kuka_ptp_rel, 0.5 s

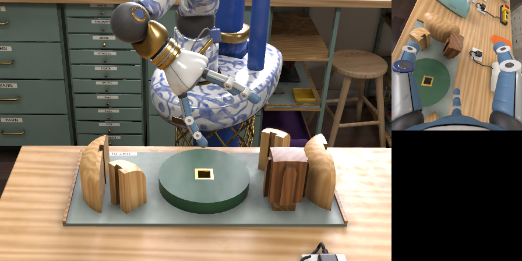R joints -34 41 -41 73 71 96 -24, 546 277 230, -19 73 -65, 97 25 -1, 142, tips 0 -82 147, 71 41 147, -71 41 147. Torso joints 522. Camera 1491 591 794, -79 -32 -53, -39 92 3

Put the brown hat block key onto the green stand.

PTP_REL {A1 -12.38, A2 9.91, A3 -6.76, A4 -11.59, A5 3.71, A6 0.36, A7 4.82}
